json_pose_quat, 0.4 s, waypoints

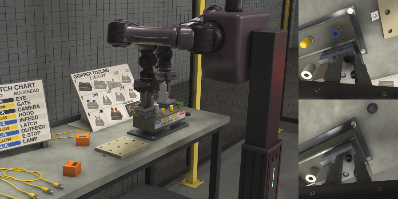R 469 -122 141, -9 3 -100, -36 -93 0, 20. L 430 91 140, 8 -4 -100, 42 91 0, 20. Base. Camera -726 1569 657, 59 -77 -25, -79 -61 1
{"right": {"position": [0.469, -0.122, 0.141], "rotation": [0.006, -0.982, 0.184, 0.045], "gripper": 0.020}, "left": {"position": [0.430, 0.091, 0.140], "rotation": [0.042, 0.215, 0.976, -0.010], "gripper": 0.020}, "base": [0.000, 0.000, 0.000]}

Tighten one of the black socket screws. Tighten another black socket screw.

{"right": {"position": [0.468, -0.123, 0.140], "rotation": [0.018, -0.898, 0.437, 0.042], "gripper": 0.006}, "left": {"position": [0.430, 0.090, 0.139], "rotation": [0.037, 0.463, 0.885, -0.020], "gripper": 0.007}}
